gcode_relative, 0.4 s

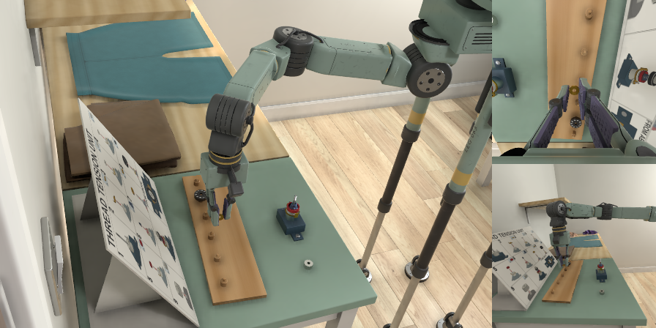R 788 284 86, 1 0 -100, 99 13 1, 16. Camera 969 1082 885, -21 -75 -63, -98 20 9

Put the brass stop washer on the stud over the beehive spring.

G91 G1 X-87.4 Y-12.1 Z25.0 A0.0 B0.0 C0.0 S10.4
